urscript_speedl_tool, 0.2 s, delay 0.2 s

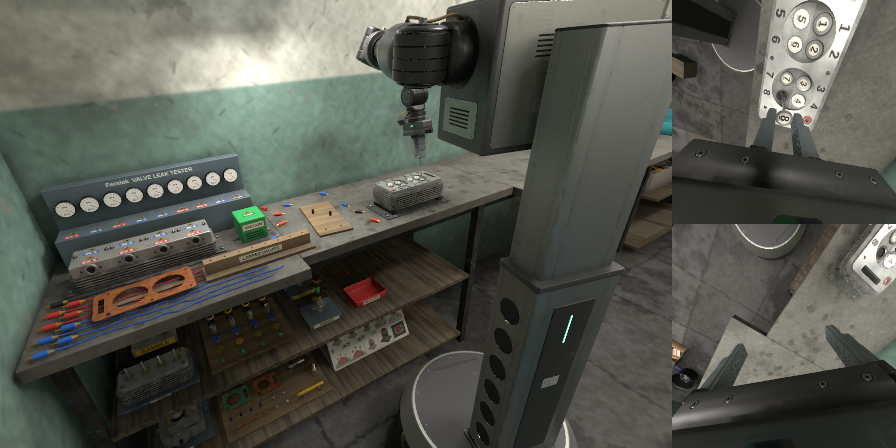R 574 239 1227, 0 100 0, -97 0 25, 110. L 291 357 1237, 10 98 -18, -48 21 86, 22. Base. Camera 1341, -3 45 89, 100 6 0

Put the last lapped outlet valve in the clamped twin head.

speedl(in_tool([0.000, 0.000, 0.000, 0.00, 0.00, 0.00]), a=5) # right
rq_move(0) # right
speedl(in_tool([-0.001, -0.004, 0.058, 0.00, 0.00, 0.00]), a=5) # left
rq_move(254) # left
set_base([0.000, 0.000, 0.00])
